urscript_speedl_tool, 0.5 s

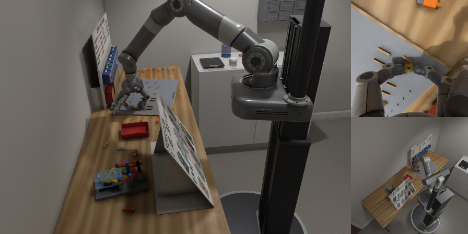R -241 730 1396, 3 100 1, -92 3 -38, 19, tips 0 -23 158, 30 125 157, 0 19 161, -30 124 157. Base. Camera 1611, -2 50 87, 100 4 0

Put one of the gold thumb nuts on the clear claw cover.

speedl(in_tool([-0.001, -0.002, -0.010, 0.00, 0.00, 0.00]), a=5)
rq_move(252)
set_thumb([0.000, 0.002, -0.002])
set_index([0.000, -0.014, 0.012])
set_middle([0.000, -0.006, -0.003])
set_ring([0.000, -0.018, 0.014])
set_base([0.000, 0.000, 0.000])
